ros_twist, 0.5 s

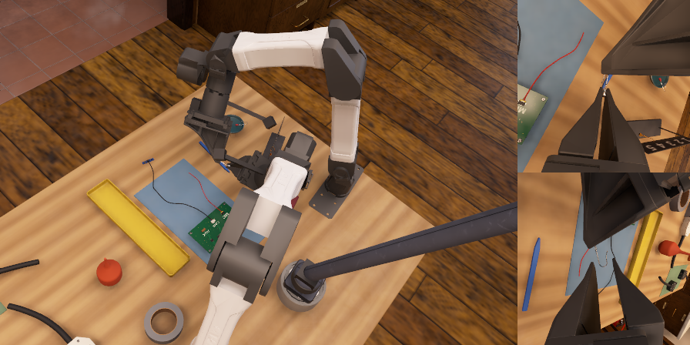R 313 -109 101, -20 59 -78, -33 71 62, 22. L 282 -113 85, 61 -19 -77, 18 -91 37, 5. Camera 19 404 907, 20 -54 -82, -82 -55 17

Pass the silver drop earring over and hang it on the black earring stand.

right_twist: {linear: {x: -0.007, y: -0.177, z: 0.055}, angular: {x: 0.09, y: -0.58, z: 0.15}}
right_gripper: {position: 0.022}
left_twist: {linear: {x: 0.004, y: 0.000, z: -0.005}, angular: {x: -0.16, y: 0.11, z: 0.15}}
left_gripper: {position: 0.002}
